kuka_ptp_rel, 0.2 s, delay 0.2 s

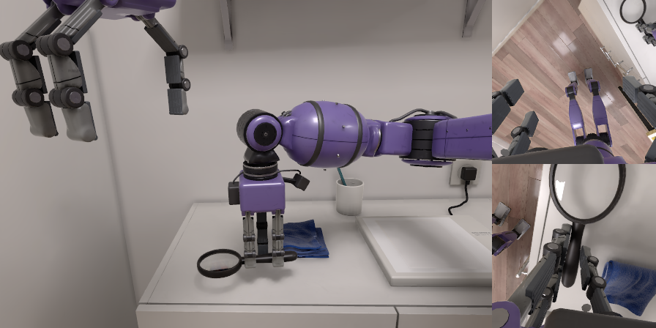R joints 66 73 -29 108 78 -99 13, 553 -280 72, 0 0 -100, 52 -85 0, 20. L joints 145 54 -82 91 118 -98 70, 549 -5 375, 0 0 -100, 0 -100 0, 128. Torso joints 382. Camera 286 210 423, 50 -82 -28, -86 -51 -5

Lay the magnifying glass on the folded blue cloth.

R: PTP_REL {A1 -0.27, A2 2.30, A3 0.71, A4 -2.12, A5 1.56, A6 0.73, A7 -16.93}
R: GRIP(0.0)
